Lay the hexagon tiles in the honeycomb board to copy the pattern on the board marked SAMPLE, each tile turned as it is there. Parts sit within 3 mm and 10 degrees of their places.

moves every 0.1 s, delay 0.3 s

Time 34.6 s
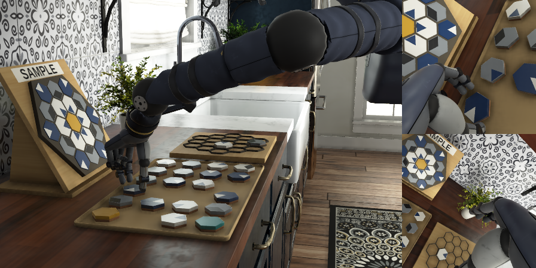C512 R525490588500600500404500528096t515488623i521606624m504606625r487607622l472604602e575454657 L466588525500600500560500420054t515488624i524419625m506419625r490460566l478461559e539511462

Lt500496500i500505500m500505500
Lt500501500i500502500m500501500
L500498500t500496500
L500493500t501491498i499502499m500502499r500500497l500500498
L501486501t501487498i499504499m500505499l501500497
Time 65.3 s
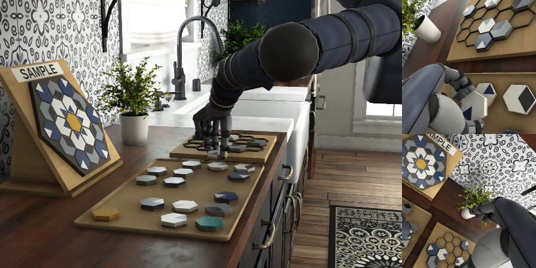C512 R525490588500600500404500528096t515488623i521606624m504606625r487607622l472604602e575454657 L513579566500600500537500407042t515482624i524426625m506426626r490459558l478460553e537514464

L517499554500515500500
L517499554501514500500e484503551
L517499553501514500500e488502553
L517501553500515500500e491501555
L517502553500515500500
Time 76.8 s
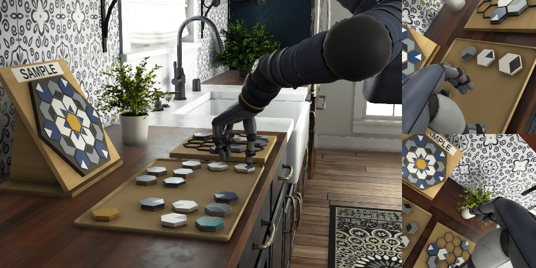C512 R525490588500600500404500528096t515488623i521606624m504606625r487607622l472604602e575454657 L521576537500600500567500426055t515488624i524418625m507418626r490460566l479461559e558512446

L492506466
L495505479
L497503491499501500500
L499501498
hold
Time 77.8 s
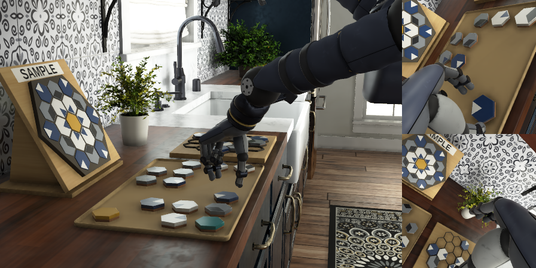C512 R525490588500600500404500528096t515488623i521606624m504606625r487607622l472604602e575454657 L515581513500600500565500424055t515488624i524418625m507418626r490460566l479461559e577503437

L501510500i500505500
L500504500t500495500i500505500m500506500
L500501500t500496500i500505500m500506500
Lt500496500i500505500m500506500
Lt500501500i499500500m500501499
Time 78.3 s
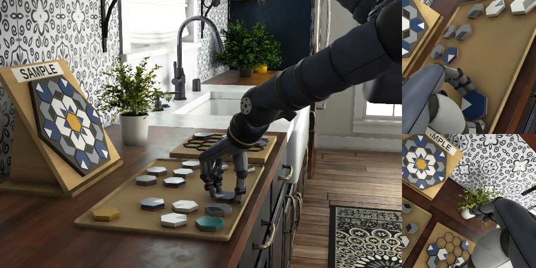C512 R525490588500600500404500528096t515488623i521606624m504606625r487607622l472604602e575454657 L515589513500600500565500424046t515484624i524423625m506423626r490460566l479461559e574505438

L500499500t500495500i499501500m500502499r500500499
L500493500t500490499i500503500m500503499r500500497l500500497
L500486501t501488498i500505499m500505499
L499481506r500500497l501500497
L498480515t501488498i499507499m500508498r500500497l501499498
L496484529r500500497l501499498
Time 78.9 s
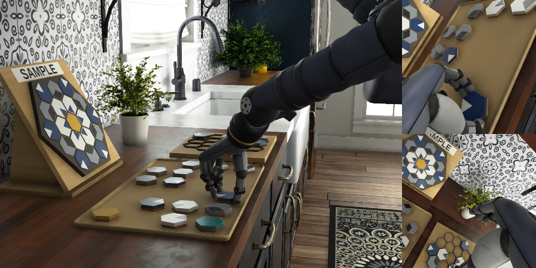C512 R525490588500600500404500528096t515488623i521606624m504606625r487607622l472604602e575454657 L515588513500600500565499424043t515483625i523425626m506425625r490460565l479461559e574505438

L493489542500499500500r500500497l500500498
L491494550r500500497l500500498e459518519
L491498553500499500500e454518526
L491499554500498500500t500488498i500506499r500499498l500499498e453517531
L491500554
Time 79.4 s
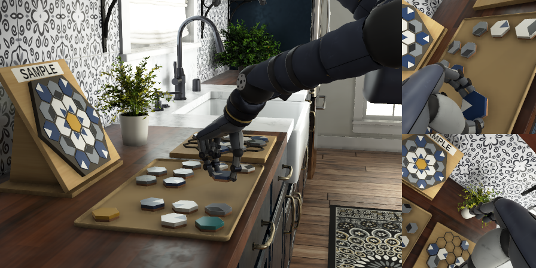C512 R525490588500600500404500528096t515488623i521606624m504606625r487607622l472604602e575454657 L513579524500600500566500425041t515482624i523425625m507426625r490460560l479460554e568507440

L491500554500499501500
L492499554501499501500r499499499l500499499
L492499554
L491500554500498500500
L491500554t501488498r500499499e471510551
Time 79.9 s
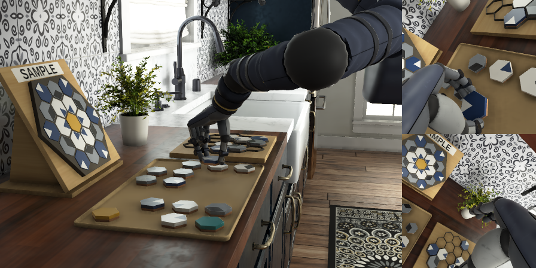C512 R525490588500600500404500528096t515488623i521606624m504606625r487607622l472604602e575454657 L508579553500600499568499426041t515482624i524426625m507426625r491459557l479459552e543517458

L492499554500499501500e475506552
L492499554500499501500
L492500554
L491500554501498500500
L491501553
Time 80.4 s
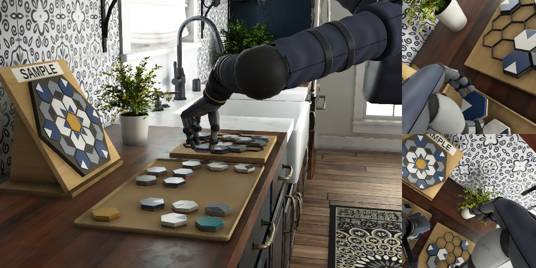C512 R525490588500600500404500528096t515488623i521606624m504606625r487607622l472604602e575454657 L503579585500600500570500428041t515482624i524426625m507426625r490458556l478458551e525525490

L492503550500499501500e496503551
L492503546500499501500e499501547
L494503533e501501533
L497503520e501500520
L498502508
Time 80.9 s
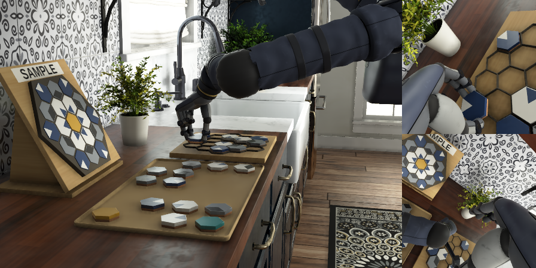C512 R525490588500600500404500528096t515488623i521606624m504606625r487607622l472604602e575454657 L498580611501600499571499430041t515482624i524426625m507426625r490458556l478458551e521527513

hold
hold
hold
L500504500
L500509501
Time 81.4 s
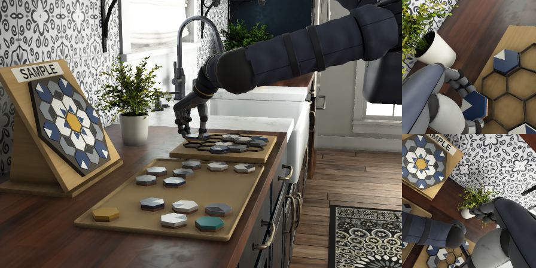C512 R525490588500600500404500528096t515488623i521606624m504606625r487607622l472604602e575454657 L496581621500600500572499430041t515482624i524426625m507426625r490458556l478458551e521527524

L500511500
L500509500t501491499i499504499m499505499
L500505500t500497500i500502500m500502500
L500502500t500501500i500499500m500499500
Lt500502500i500498500m500498500
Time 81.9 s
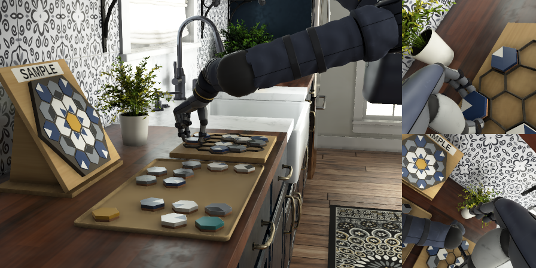C512 R525490588500600500404500528096t515488623i521606624m504606625r487607622l472604602e575454657 L496584621500600500572500430041t515482624i524426625m507426625r490458556l478458551e522529524

Lt500503500i500496500m500496500
L500500500t500504500i500496500m500496500
L500498500i500495500m500494500r500500503l501502502
L500493500m500496500r500501504l500502505
L500487499r500500505l501502505
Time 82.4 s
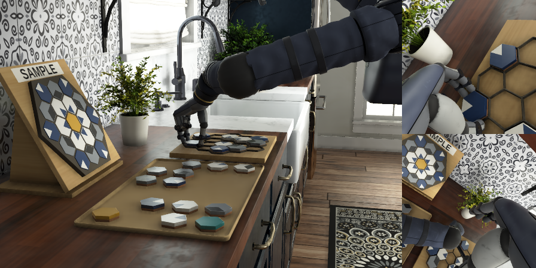C512 R525490588500600500404500528096t515488623i521606624m504606625r487607622l472604602e575454657 L496586621500600500572500430048t515485624i524422625m506423626r490458556l478458551e522530524

L499483493r500501504l500501502
L496482485500499500500r500500503l500500502
L491486472l500500502
L487490459500499500500r500500502e498491461
L485495450500499500500r500500502l500500502e501493453
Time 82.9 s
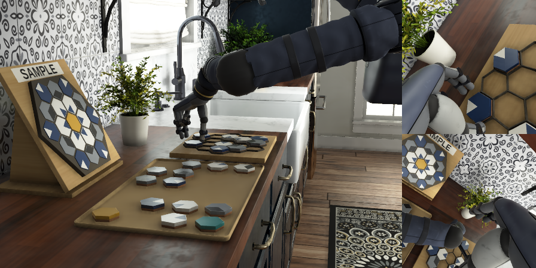C512 R525490588500600500404500528096t515488623i521606624m504606625r487607622l472604602e575454657 L496580619500600500572500430055t515488624i524418625m506418625r490459562l479461556e521527520

L485498447500499500500e504494452
L484500446500498500500r500501501e508496451
L484500446r500501501l501500501e510494455
L484500446500499499500e513493455
L484500446500499499500e515493458
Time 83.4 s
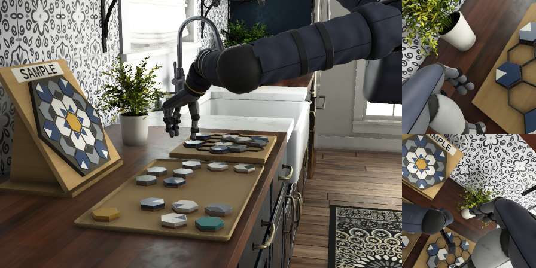C512 R525490588500600500404500528096t515488623i521606624m504606625r487607622l472604602e575454657 L489576595499600500573501432055t515488624i524418625m506418625r490459565l478461559e523523497

L484500446500499500500e517493460
L484500446500498500500e518492463
L484500446
L484500447499499500500
L484500447499499500500
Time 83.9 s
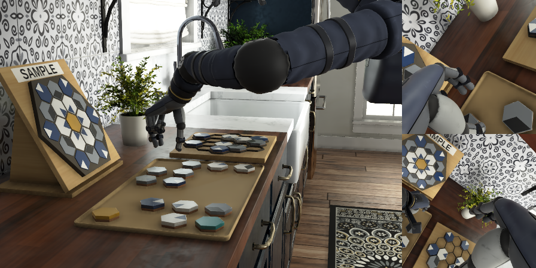C512 R525490588500600500404500528096t515488623i521606624m504606625r487607622l472604602e575454657 L481576569500600501575501434055t515488624i524418625m506418625r490460566l479461560e529520478

L484500446500498500500
L484500446
L483500446500499500500
L483500446500499500500e515493484
L484501446500498500500e512491487
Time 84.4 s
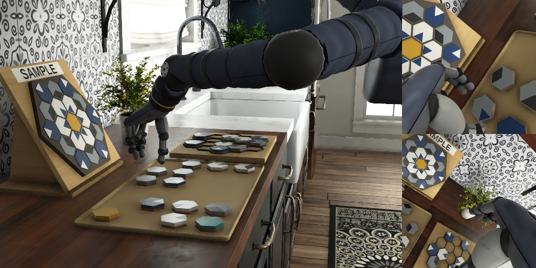C512 R525490588500600500404500528096t515488623i521606624m504606625r487607622l472604602e575454657 L471576537499600500577501436055t515488624i524418625m506418625r490460566l479461560e542516459

L484502446e510495490
L484503447499499500500
L485506449499499500500
L487507454500499500500
L490506467500499500500
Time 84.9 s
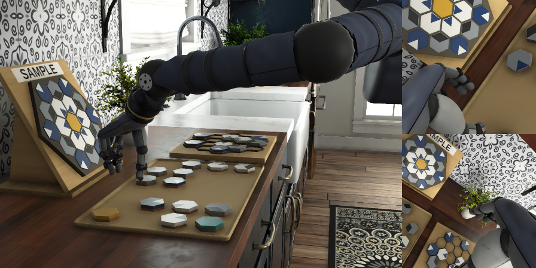C512 R525490588500600500404500528096t515488623i521606624m504606625r487607622l472604602e575454657 L463577511499600501578501438055t515488624i524418625m506418625r490460566l479461560e548513453

L494505480
L497502492
hold
hold
hold
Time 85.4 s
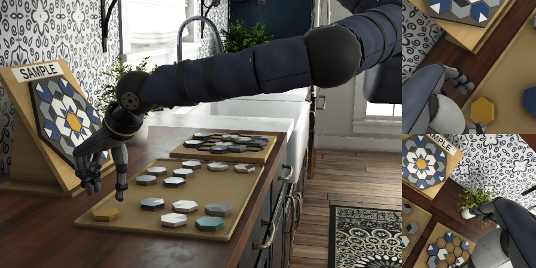C512 R525490588500600500404500528096t515488623i521606624m504606625r487607622l472604602e575454657 L457580490500600500579500439055t515488624i524418625m506418625r490460566l479461560e550515452

L501510500500497500500
L501520500500494500500
L501521501
L500516501500498500500t500496500i500504500m500504500
L500510500t500495500i500505500m500505500
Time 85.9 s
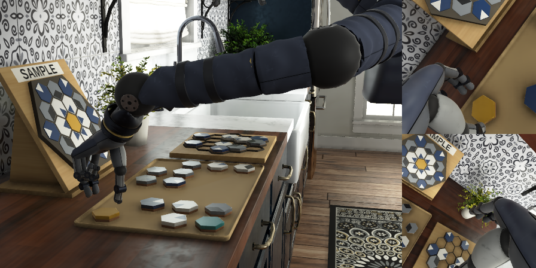C512 R525490588500600500404500528096t515488623i521606624m504606625r487607622l472604602e575454657 L457581489500600500580500440055t515488624i524418625m506418625r490460566l479461560e550515452

Lt500495500i500505500m500505500
L501501500t500496500i500505500m500505500
Lt500496500i500505500m500505500
Lt500501500i500501500m500501500
L500499500t500496499i500501499m500502499l500500499
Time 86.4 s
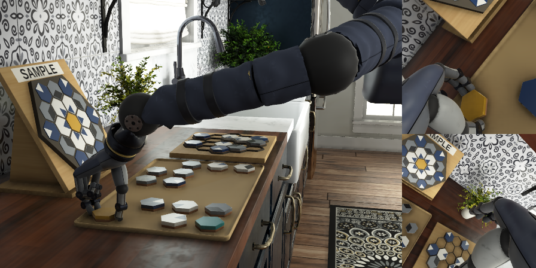C512 R525490588500600500404500528096t515488623i521606624m504606625r487607622l472604602e575454657 L457589489500600500583500444046t515484624i524423625m506422626r490460566l479461560e549518453

L500493500t501491498i499503499m500504498r500500497l500500498
L500486501t501488498i499505499m500505498l501500497
L503481506r500500497
L506480513500501500500t500489499i500506500m500506499r500500497l501500497
L512483525r500500497
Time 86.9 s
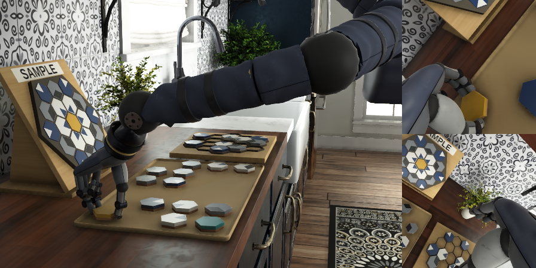C512 R525490588500600500404500528096t515488623i521606624m504606625r487607622l472604602e575454657 L457587489500600500583500444042t516482624i524425625m506425625r490460564l479461558e549518453

L517488537500501500500r500500497l500500498
L520494544500502500500r500500497l500500498e499495500
L521498547e495495503
L522500549500502500500i499505499r500499498l500499498e493499505
L523500549
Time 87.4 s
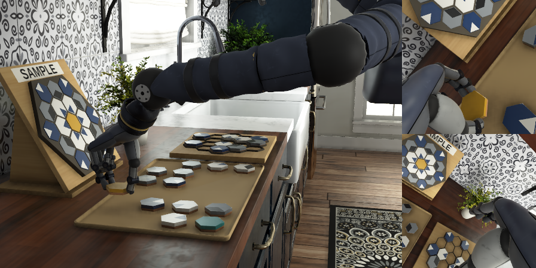C512 R525490588500600500404500528096t515488623i521606624m504606625r487607622l472604602e575454657 L464579504500600500581500442042t515482624i524426626m507425625r491460559l479461554e551514451

L523500548500502499500
L522499548r499499499l500499499
L522500549501502500500
L522500549
L522500548500502500500r500499499l500499499
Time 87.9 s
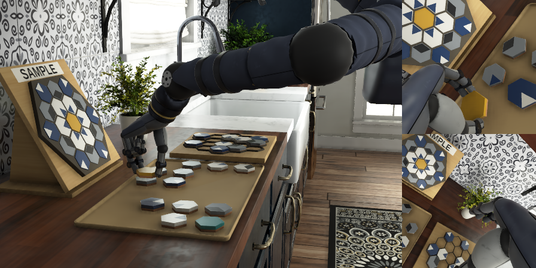C512 R525490588500600500404500528096t515488623i521606624m504606625r487607622l472604602e575454657 L476579530500600500580500440042t515482624i524426625m507425625r490459557l479460552e546515455

L522499548
L523499549500502500500e480507527
L523500549
L522500548500502500500
L522500548
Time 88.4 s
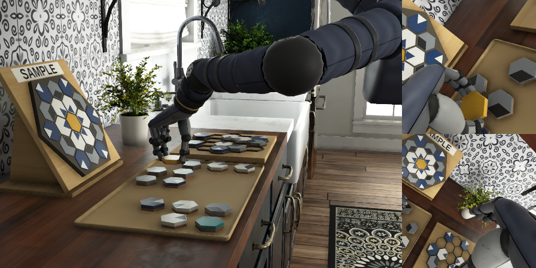C512 R525490588500600500404500528096t515488623i521606624m504606625r487607622l472604602e575454657 L488579557500600500578500437042t515482624i524426625m507425625r490458556l478458551e536520467

L522499548500502500500
L523500548e484508540
L522500548500502500500e486508542
L522500548e488507544
L523500548500502500500
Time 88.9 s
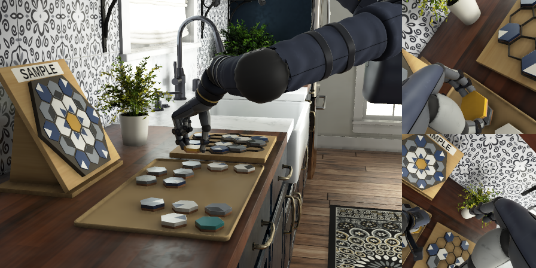C512 R525490588500600500404500528096t515488623i521606624m504606625r487607622l472604602e575454657 L499579580500600500576500435042t515482624i524426625m507425625r490458556l478458551e528525482

L522499548
L522500548500502500500
L522502548e499505548
L521503545501502501500e502504546
L519503541e505505541
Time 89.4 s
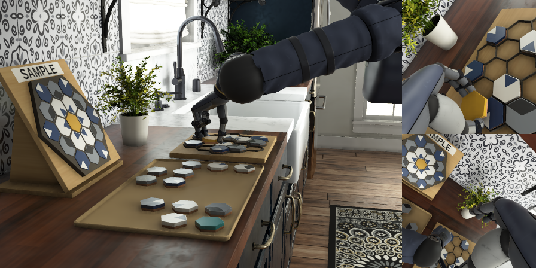C512 R525490588500600500404500528096t515488623i521606624m504606625r487607622l472604602e575454657 L511579609500600500574499432042t515482624i524426625m507425625r490458556l478458551e522530511

L514503530500501500500e505504530
L509503518e504502519
L504501507
hold
hold
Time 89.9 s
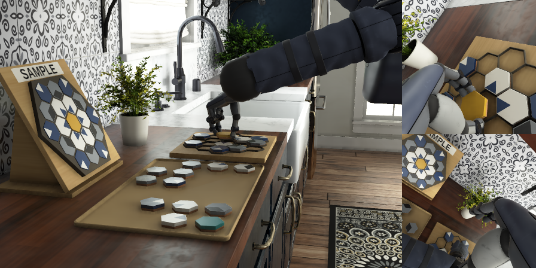C512 R525490588500600500404500528096t515488623i521606624m504606625r487607622l472604602e575454657 L520581627500600499572500431042t515482624i524426625m507425625r490458556l478458551e524532529

L500500500
L500501500
L500505500
L501509500
L501510500
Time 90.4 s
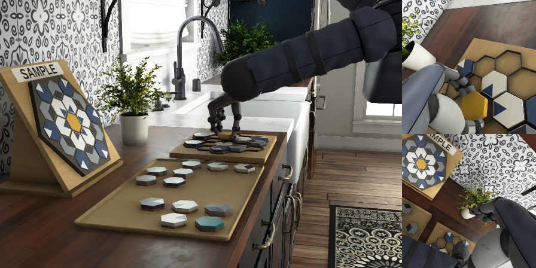C512 R525490588500600500404500528096t515488623i521606624m504606625r487607622l472604602e575454657 L520581628500600500572500431042t515482624i524426625m507425625r490458556l478458551e524532531

L500508500t501491499i500504499m499504499
L500505500t500497500i500501500m500501500
Lt500501500i500499500m500499500
L500501500t500502500i500498500m500498500
Lt500503500i500497500m500497500
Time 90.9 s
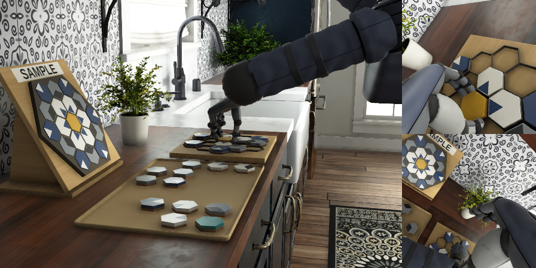C512 R525490588500600500404500528096t515488623i521606624m504606625r487607622l472604602e575454657 L520585628500600500572500431042t515482624i524426625m506425625r490458556l478458551e525534531

L500499500t500504500i500496500m500496500
L500498500t500505500i500495500m500495500r500500503l500502504
L500493500t500503500r500501504l500501503
L500488499t500501500r500502507l501502505
L499484493500499500500r500500504l501501503
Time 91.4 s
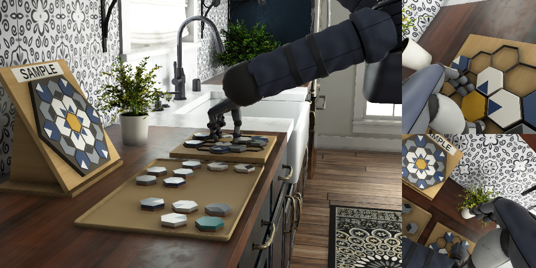C512 R525490588500600500404500528096t515488623i521606624m504606625r487607622l472604602e575454657 L520585628500600500572500431051t515487625i524421625m506421625r490458556l478458551e525534531

L497482486500497500500r500500504l500500503
L495485472500493500500r500500502l500500503e494493478
L492490460500490500500r500500502l500500502e494494467
L490495452500488500500r500500502e496496460
L489498448500487500500r500501501l501500501
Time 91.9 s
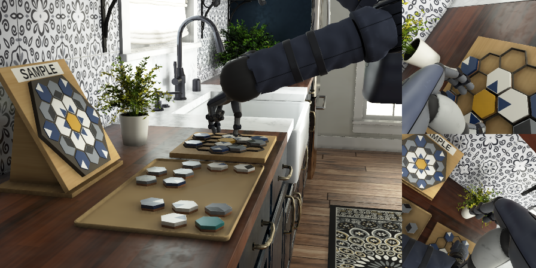C512 R525490588500600500404500528096t515488623i521606624m504606625r487607622l472604602e575454657 L519578624500600500574500433056t515489625i524419625m506418625r490459564l478460557e524532528

L489500447500487499500r500501501
L489500447500487499500
L490501447499487500500
L490501447499487500500e509495457
L489500447500486500500e511492457
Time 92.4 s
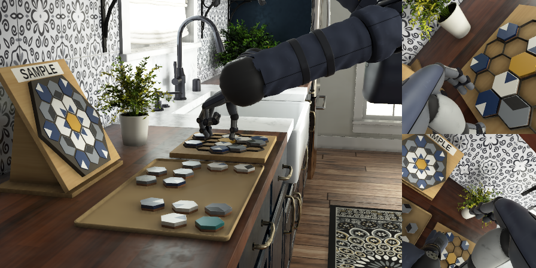C512 R525490588500600500404500528096t515488623i521606624m504606625r487607622l472604602e575454657 L513576594500600501589500454056t515489625i524419625m506418625r490460566l479461559e524531502

L489500448500486500500e514492458
L489500448499487500500e517493459
L489500447499487499500e519490460
L490500447499487499500
L490500448500487500500
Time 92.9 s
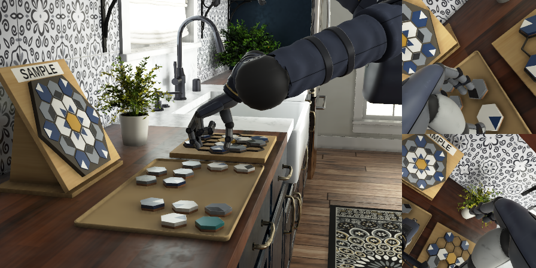C512 R525490588500600500404500528096t515488623i521606624m504606625r487607622l472604602e575454657 L508576569500600501597501475056t515489625i524419625m506418625r490460566l479461559e529528483

L489500448500487500500
L489500447500487500500
L490500447499487500500
L490501448499487500500
L489502448500486500500
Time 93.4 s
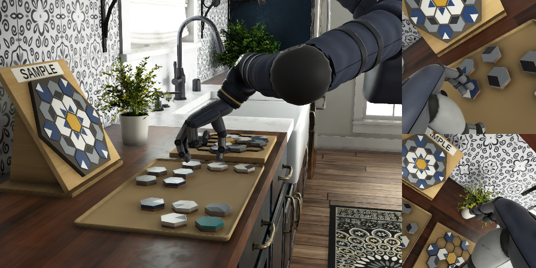C512 R525490588500600500404500528096t515488623i521606624m504606625r487607622l472604602e575454657 L503576540500600501600500499056t515489625i524419625m506418625r490460566l479461559e541523462

L489504448500486500500
L490506451500488500500
L491507455500489500500
L493506467500492500500
L496504480499495500500
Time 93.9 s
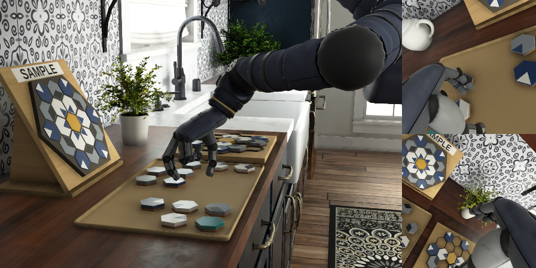C512 R525490588500600500404500528096t515488623i521606624m504606625r487607622l472604602e575454657 L497578509500600501596500526056t515489625i524419625m506418625r490460566l479461559e559514445

L498502491
hold
hold
hold
L500510501
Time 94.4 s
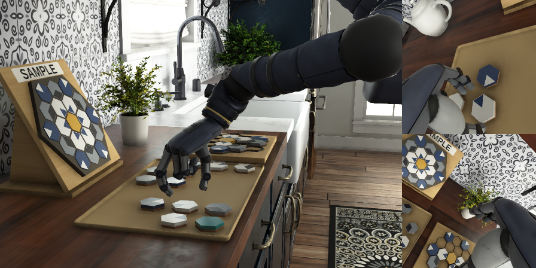C512 R525490588500600500404500528096t515488623i521606624m504606625r487607622l472604602e575454657 L495580499500600500594500534056t515489625i524419625m506418625r490460566l479461559e563512443

L500519501
L500520501500501500500
L500515500t500496500i500504500m500504500e496500502
L500509501t500495500i500505500m500505500e497499501
L500504500t500495500i500505500m500505500
L501502500t500496500i500505500m500505500
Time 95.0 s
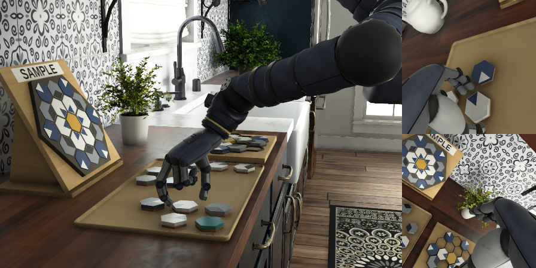C512 R525490588500600500404500528096t515488623i521606624m504606625r487607622l472604602e575454657 L494586499500600500594500534056t515489625i524419625m506418625r490460566l479461559e562514444

Lt500496500i500499500m500505500
Lt500501500i500499500m500505500
L500498500t500496499i500502499m500501499
L500493500t501491499i499506500m500503499r500500498l500500498
L500486501t501487498i499507499m500504498r500500497
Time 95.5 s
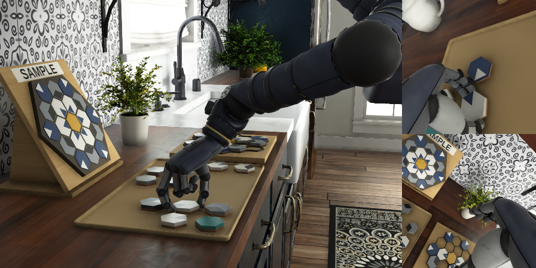C512 R525490588500600500404500528096t515488623i521606624m504606625r487607622l472604602e575454657 L495589499500600500594500534044t515483625i524424626m506425626r490460566l479461559e561514444

L502481507500501501500r500500497l500500497
L505480515500504501500t500488498i500507499m500506499r500500497
L509484528500508501500r500500497l501499498
L512489541500511501500r500500497l501499498
L515494549499513502500
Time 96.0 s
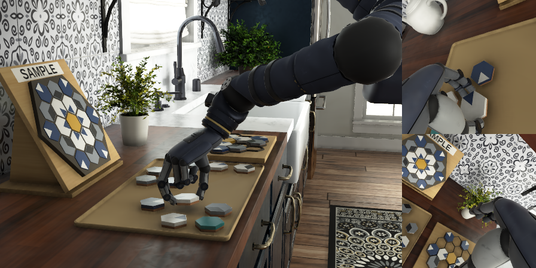C512 R525490588500600500404500528096t515488623i521606624m504606625r487607622l472604602e575454657 L495584500499600500594501533042t515482624i523425625m506425625r490460563l479460557e562512444

L516498553499514502500r500500497l500500498
L517500554500514502500e473515523
L517500554500514502500t501488498r500499498l500500498
L516499554500514502500
L517500554501515502500
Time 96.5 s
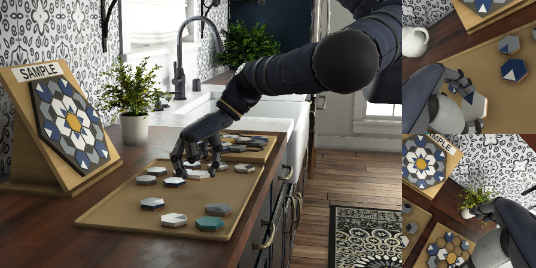C512 R525490588500600500404500528096t515488623i521606624m504606625r487607622l472604602e575454657 L501579522496600499599504513041t515482624i524426625m507425626r490460559l479459554e554518450

L517500554501515502500r499499499l500499499
L517500553500514502500e476516538
L516500553501514502500e478514540
L516500554501515502500t502488498m499506498r500499499e480513541
L517500554501515502500e482511543
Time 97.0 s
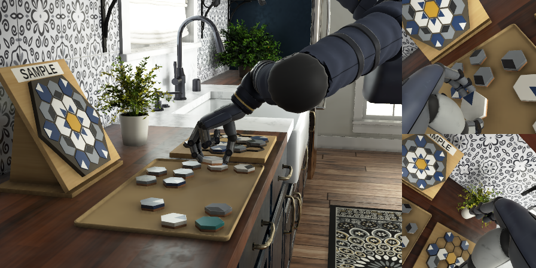C512 R525490588500600500404500528096t515488623i521606624m504606625r487607622l472604602e575454657 L511579554492600501598508484041t515482624i524426625m507425626r490459557l479459552e537529470

L516499553501514503500e485510543
L516499553502514502500e488508542
L517500553502514502500e490507543
L517501553501514502500
L516501552501515502500
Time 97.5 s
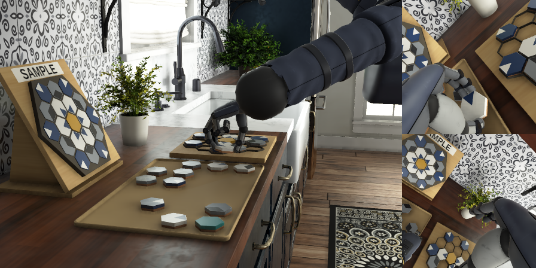C512 R525490588500600500404500528096t515488623i521606624m504606625r487607622l472604602e575454657 L519579583489599505590512458041t516482624i524426625m506426625r490458556l478458551e527535494

L515501550502514502500
L514502545502512502500e499501535
L510502532502509501500
L506501519501506500500t500488498r500499500
L503501508
